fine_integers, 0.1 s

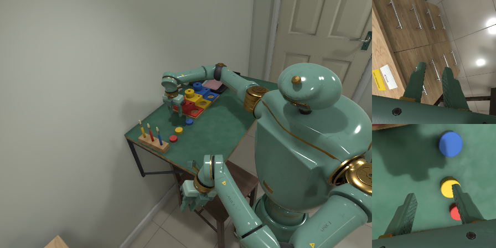R 358 -550 1054, 0 0 -100, -58 81 0, 53. L 516 6 1069, 50 -6 -86, -86 11 -50, 25. Base. Camera 590 390 1782, -22 -73 -65, -92 38 -12
35810,-54968,105370,9556,-29892,50,5295,51569,643,106851,-18113,20555,-5539,2547,0,0,0

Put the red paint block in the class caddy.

38216,-51124,103890,9582,-29922,-30,5295,51572,636,106846,-18114,20563,-5544,2547,8,2,3
